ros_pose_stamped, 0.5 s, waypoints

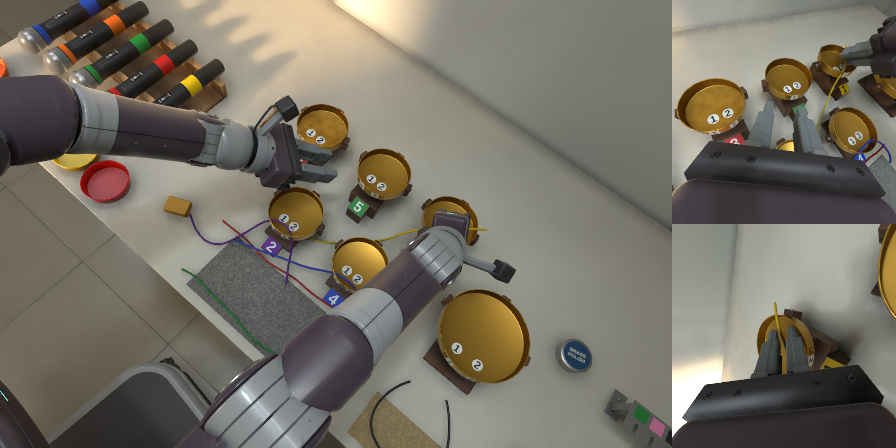R 799 -192 90, 71 1 -70, -58 -54 -60, 13. L 693 44 129, 71 -42 -57, -51 -86 0, 30. Camera 401 -199 749, 34 22 -91, 71 -69 10
right_pose: {position: {x: 0.7988, y: -0.1916, z: 0.0902}, orientation: {x: -0.811, y: 0.438, z: -0.338, w: 0.191}}
right_gripper: {position: 0.0127}
left_pose: {position: {x: 0.6934, y: 0.0444, z: 0.1286}, orientation: {x: 0.854, y: -0.233, z: 0.450, w: 0.122}}
left_gripper: {position: 0.0298}

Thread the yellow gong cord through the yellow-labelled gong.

right_pose: {position: {x: 0.8016, y: -0.1944, z: 0.0905}, orientation: {x: -0.814, y: 0.433, z: -0.296, w: 0.251}}
right_gripper: {position: 0.0000}
left_pose: {position: {x: 0.6937, y: 0.0442, z: 0.1284}, orientation: {x: 0.853, y: -0.234, z: 0.450, w: 0.122}}
